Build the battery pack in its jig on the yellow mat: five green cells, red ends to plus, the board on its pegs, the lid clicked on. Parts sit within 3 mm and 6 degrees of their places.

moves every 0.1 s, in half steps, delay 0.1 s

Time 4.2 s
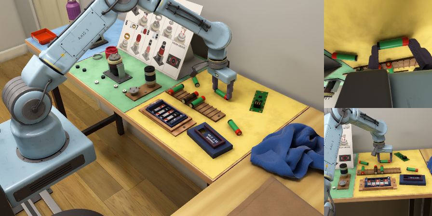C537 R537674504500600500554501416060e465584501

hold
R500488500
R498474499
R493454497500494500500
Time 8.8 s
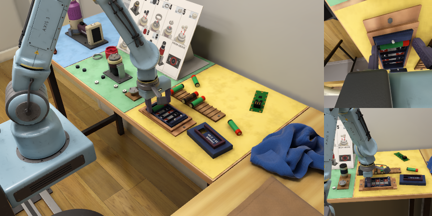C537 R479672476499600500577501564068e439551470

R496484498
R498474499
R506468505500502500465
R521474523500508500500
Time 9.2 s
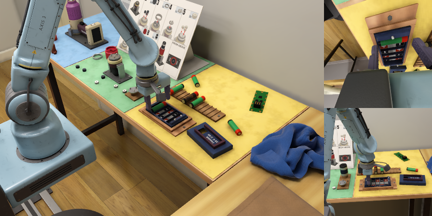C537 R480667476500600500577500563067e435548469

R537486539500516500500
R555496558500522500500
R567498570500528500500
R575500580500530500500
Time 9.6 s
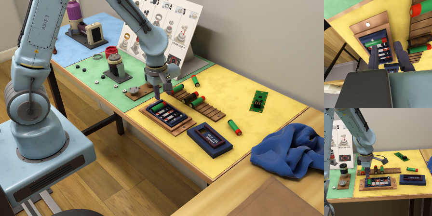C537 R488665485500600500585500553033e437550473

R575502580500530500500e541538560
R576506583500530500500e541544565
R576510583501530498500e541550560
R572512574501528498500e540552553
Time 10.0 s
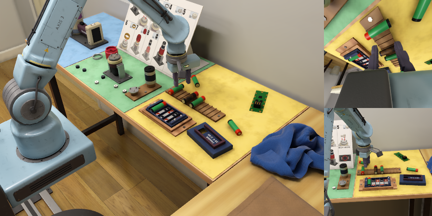C537 R507666506499600500596501529033e448562489

R560512562500524500500
R543510546500518500500
R527506528501510498500
R512502512
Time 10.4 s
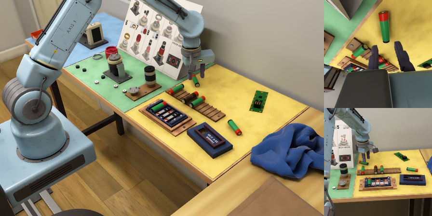C537 R517668516500600500599501516033e454570496

hold
R500500500500500500500
hold
hold
R502510501
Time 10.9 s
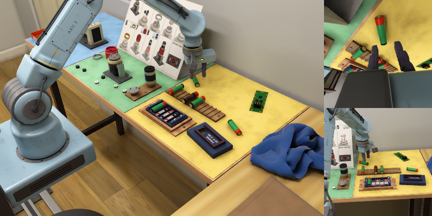C537 R517668517500600500599500515033e454570497

R502520501
R502526501
R500524500500500500491
R502520501
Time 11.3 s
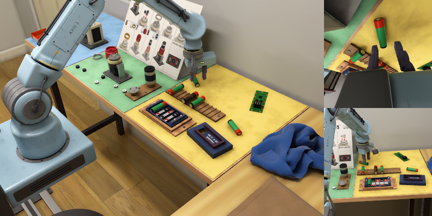C537 R517672517500600500599500516033e456572498

R502514501
hold
hold
R501500498500500500475
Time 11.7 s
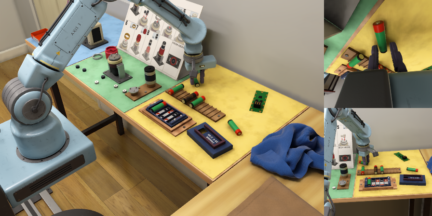C537 R518674517500600500599500516024e457573498

hold
hold
hold
hold
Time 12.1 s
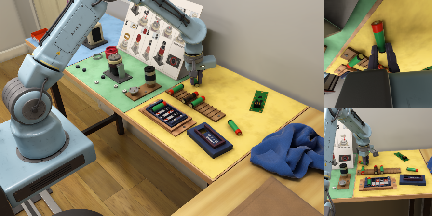C537 R518674517500600500599500516016e457573498

hold
R500488500
R500472500500502500500
R493454490500508500500
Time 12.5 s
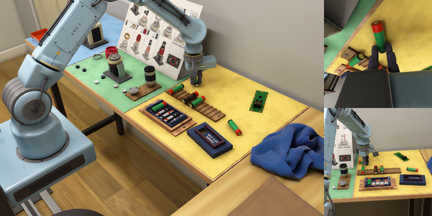C537 R518673516500600500599500515015e456572497

R484444477500514500500
R467454456502528501500
R455474435500542500500
R445490418499552502500e457460478
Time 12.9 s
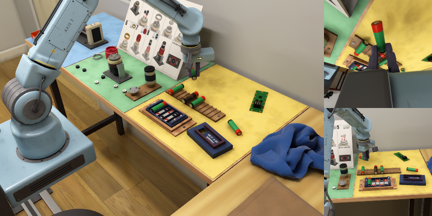C537 R513663510500600500600500499015e448563492

R439498411499558502500e459462479
R437500407500560500500e461464474
R436502409500560500500
R436508409499560502500
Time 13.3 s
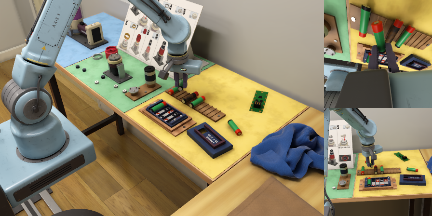C537 R500662490500600501590500457015e440555486

R442514414499554502500
R453520430499544502500
R466522449498534499500
R484518473498518499500
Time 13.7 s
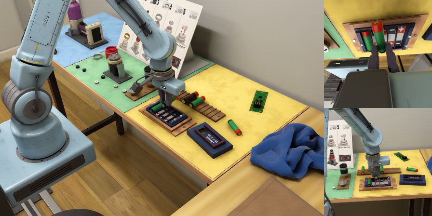C537 R489666474499600501568501427015e438552482

R492510488499506502500
hold
R499502502500500500500
hold
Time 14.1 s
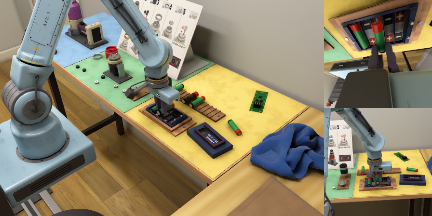C537 R487668471499600500564501423015e438553482

hold
R502506501
R502514501
R502520501
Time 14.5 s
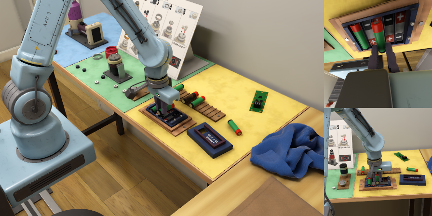C537 R487669471499600500564501423015e440554482

R500522500
R498524499
R498526499502500501500
R500522500
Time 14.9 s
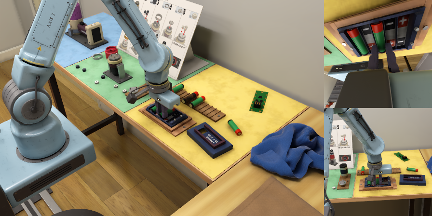C537 R487672471500600500564500423015e442555482

hold
hold
R500512500
R500502500500500500510
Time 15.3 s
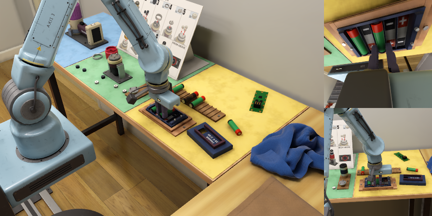C537 R487672471500600501564501423015e442555482

R500500500500500500509
hold
hold
hold
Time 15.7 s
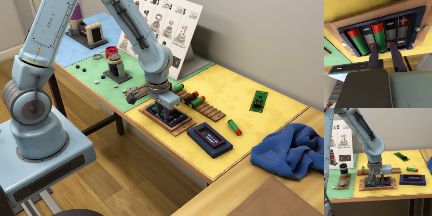C537 R487672471500600501564501423025e442555482

hold
R499492502
R498482504
R501472503
R507466499500502500540e477490503
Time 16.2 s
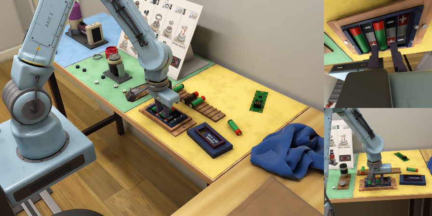C537 R487670472500600501564501423025e440554481

R527472493500506500540
R551484490500510500540
R577496485500516500535
R595498480500520500500
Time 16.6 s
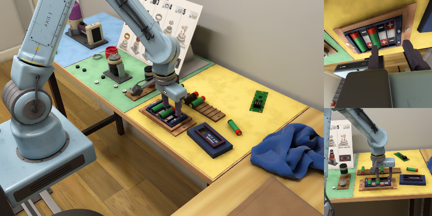C537 R498665470500600501558501419064e443556483

R603500477500522500500
R605502477500522500500
R608504479500522500500
R607508478500522500500
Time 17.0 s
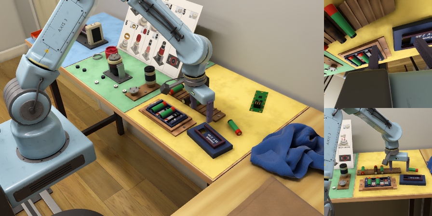C537 R521665465499600500544501410072e458567483

R598510479501520498500e564564499
R587512482501518498500e556560497
R560510490498512499500
R536504492498508499500
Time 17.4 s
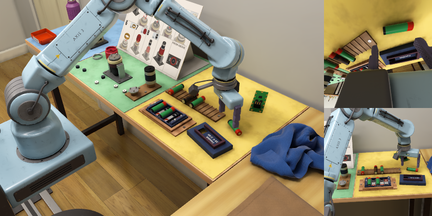C537 R539667462499600500532500405072e470579483

R517502497
hold
hold
hold
R501508498
